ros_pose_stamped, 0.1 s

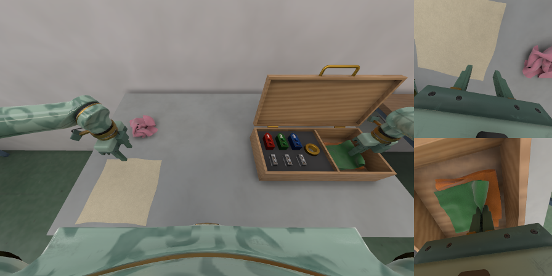R 431 -661 46, -1 0 -100, 1 -100 0, 3. L 392 318 122, 0 0 -100, 100 -1 0, 48. Base. Head 0 54. Camera 122 0 593, 58 0 -81, 0 -100 0
right_pose: {position: {x: 0.4313, y: -0.6606, z: 0.0465}, orientation: {x: -1.000, y: -0.007, z: 0.004, w: 0.001}}
right_gripper: {position: 0.0027}
left_pose: {position: {x: 0.3924, y: 0.3182, z: 0.1216}, orientation: {x: -0.709, y: -0.705, z: 0.002, w: 0.000}}
left_gripper: {position: 0.0480}
base: {forward: 0.0000, left: 0.0000, turn_left: 0.000}
head: {pan: 0.001, tilt: 0.950}

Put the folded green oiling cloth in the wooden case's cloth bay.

right_pose: {position: {x: 0.4317, y: -0.6607, z: 0.0470}, orientation: {x: -1.000, y: -0.003, z: 0.004, w: 0.001}}
right_gripper: {position: 0.0297}
left_pose: {position: {x: 0.3926, y: 0.3185, z: 0.1214}, orientation: {x: -0.709, y: -0.705, z: 0.002, w: 0.000}}
head: {pan: 0.000, tilt: 0.950}
